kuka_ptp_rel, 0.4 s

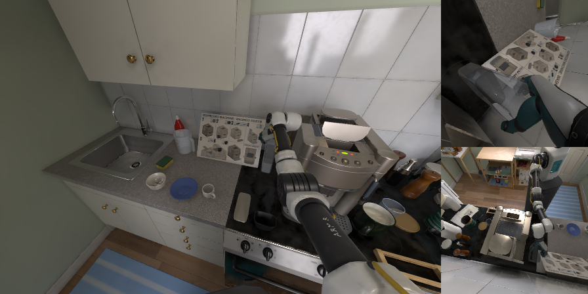R joints 61 17 48 20 -73 -92, 696 -443 1104, 44 -54 -72, 48 82 -32, 78, tips 15 0 124, 21 93 125, 4 93 125, -12 94 122, -27 95 107. Torso joints 457. Base. Camera 68 -38 1576, 79 -14 -59, -18 -98 -2

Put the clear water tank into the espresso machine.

GRIP(64.4)
SET_thumb({thumb_x -0.2, thumb_y 2.7, thumb_z -0.1})
SET_index({index_x 0.5, index_y -9.5, index_z 0.0})
SET_middle({middle_x 0.0, middle_y -10.4, middle_z 0.0})
SET_ring({ring_x 0.1, ring_y -13.0, ring_z 0.0})
SET_little({little_x -0.2, little_y -12.4, little_z 2.1})
